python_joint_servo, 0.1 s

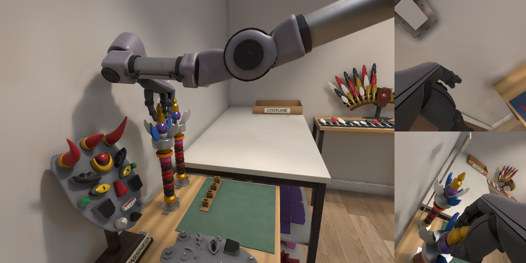R joints 64 -5 31 -38 -105 101, 661 -320 349, 0 0 -100, -24 -97 0, 24, tips 15 26 124, 22 65 125, 5 64 125, -12 43 56, -28 40 50. L joints 25 25 92 25 -80 1, 592 425 282, 0 0 -100, -100 0 0, 96, tips 15 12 123, 26 -105 124, 5 -106 125, -16 -106 122, -40 -102 103. Torso joints 650. Base. Camera 307 264 500, 35 -89 -30, -94 -34 -6
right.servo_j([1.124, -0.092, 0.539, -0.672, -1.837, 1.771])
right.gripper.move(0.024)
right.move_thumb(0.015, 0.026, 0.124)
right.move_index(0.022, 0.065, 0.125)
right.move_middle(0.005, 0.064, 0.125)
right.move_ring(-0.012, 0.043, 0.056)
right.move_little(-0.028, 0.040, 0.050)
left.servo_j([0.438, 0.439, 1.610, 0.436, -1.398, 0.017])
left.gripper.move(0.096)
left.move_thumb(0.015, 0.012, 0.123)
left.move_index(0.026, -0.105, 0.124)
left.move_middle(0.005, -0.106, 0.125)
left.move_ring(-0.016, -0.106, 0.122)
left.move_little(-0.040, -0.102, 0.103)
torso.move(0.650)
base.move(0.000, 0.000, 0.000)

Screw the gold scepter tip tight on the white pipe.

right.servo_j([1.134, -0.092, 0.520, -0.667, -1.841, 1.791])
right.move_thumb(0.015, 0.027, 0.123)
right.move_index(0.022, 0.066, 0.125)
right.move_middle(0.005, 0.065, 0.125)
right.move_ring(-0.012, 0.043, 0.055)
